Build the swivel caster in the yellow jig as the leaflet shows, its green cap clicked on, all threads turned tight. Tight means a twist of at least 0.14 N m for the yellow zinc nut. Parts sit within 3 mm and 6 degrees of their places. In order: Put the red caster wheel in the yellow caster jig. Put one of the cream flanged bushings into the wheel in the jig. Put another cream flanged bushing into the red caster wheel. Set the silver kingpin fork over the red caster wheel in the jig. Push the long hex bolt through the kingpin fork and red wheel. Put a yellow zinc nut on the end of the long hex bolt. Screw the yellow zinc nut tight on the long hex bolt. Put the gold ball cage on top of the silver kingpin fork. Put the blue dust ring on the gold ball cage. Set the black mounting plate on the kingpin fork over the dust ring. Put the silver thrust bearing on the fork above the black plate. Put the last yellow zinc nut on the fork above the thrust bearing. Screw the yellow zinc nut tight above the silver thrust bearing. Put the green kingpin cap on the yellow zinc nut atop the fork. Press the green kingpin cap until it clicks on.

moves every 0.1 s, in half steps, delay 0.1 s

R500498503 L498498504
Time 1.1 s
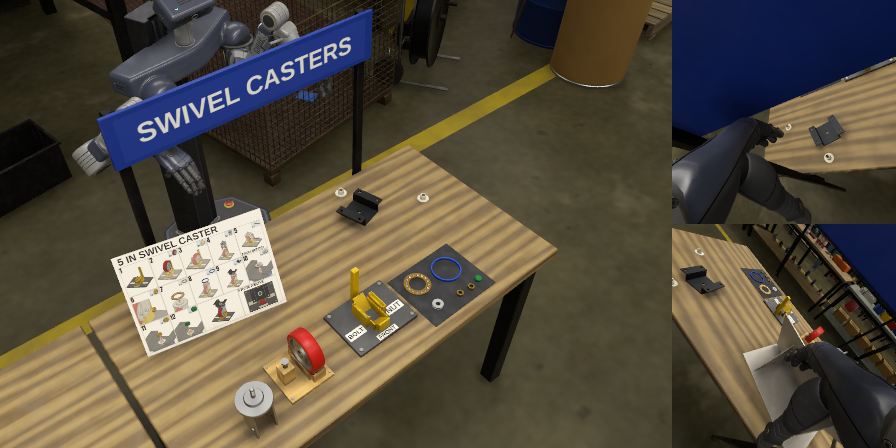C546 R387794577500600500588500452096t515488623i521606624m504606625r487607622l472604602e312797608 L474772660500600500412500548096t515512623i521394624m504394625r487393622l472396602e421788690

E507500
E526500
L500500503 E554500
E585499
R498498504 E613499
E636499
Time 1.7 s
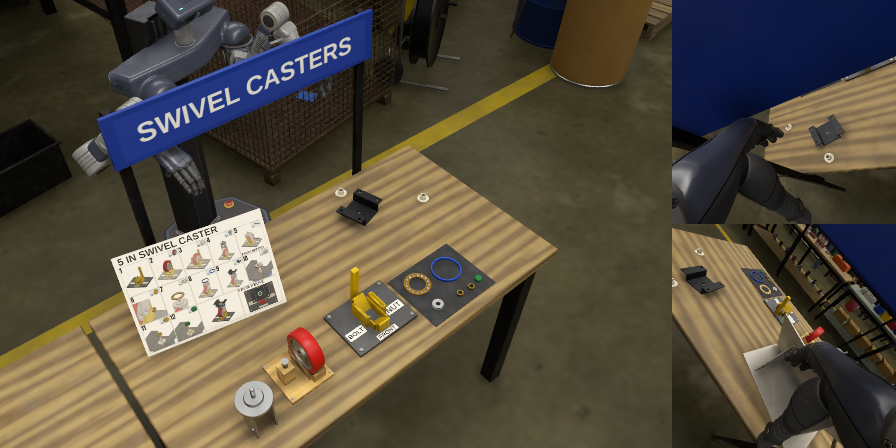C546 R387794577500600500588500452096t515488623i521606624m504606625r487607622l472604602e312797608 L474772659500600500412500548096t515512623i521394624m504394625r487393622l472396602e421788690

E651499
E657499
E655499
E645499
E627499
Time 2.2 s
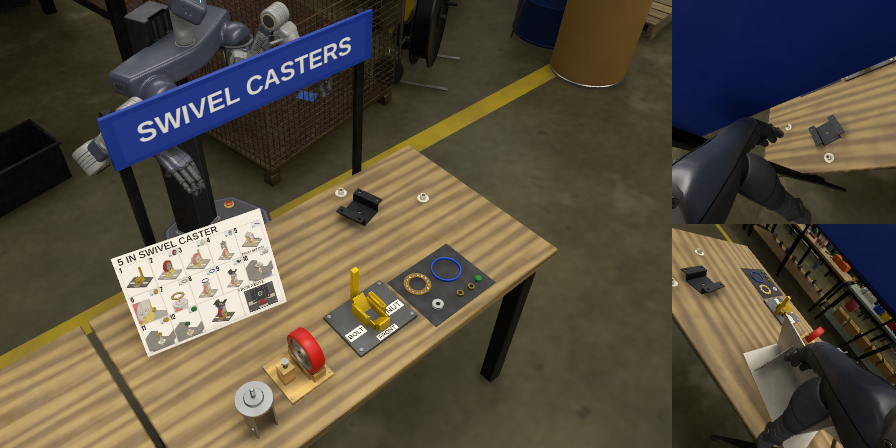C546 R387794577500600500588500452096t515488623i521606624m504606625r487607622l472604602e312797608 L474772660500600500412500548096t515512623i521394624m504394625r487393622l472396602e421788690

E603499
E572499
hold
hold
hold
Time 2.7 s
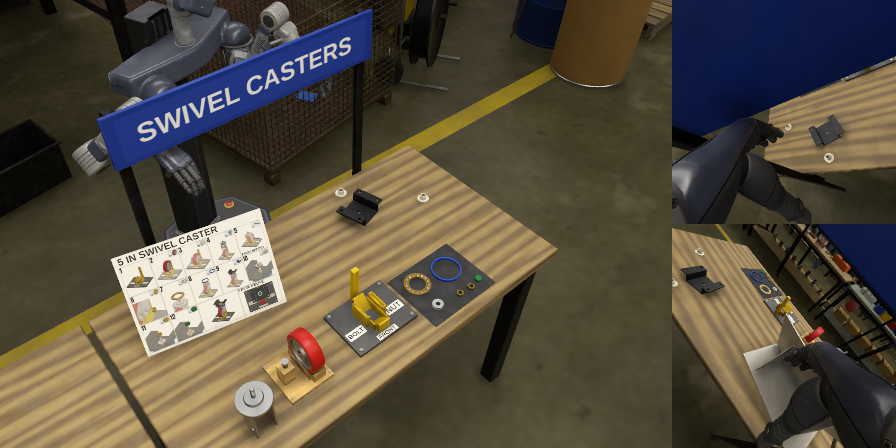C546 R387794577500600500588500452096t515488623i521606624m504606625r487607622l472604602e312797608 L474772659500600500412500548096t515512623i521394624m504394625r487393622l472396602e421788690

hold
hold
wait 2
R505512523500498500500 L487508521e473504493
R515528544500494500500 L474518542e449514488
R522540565500492500500 L462530562e432522488
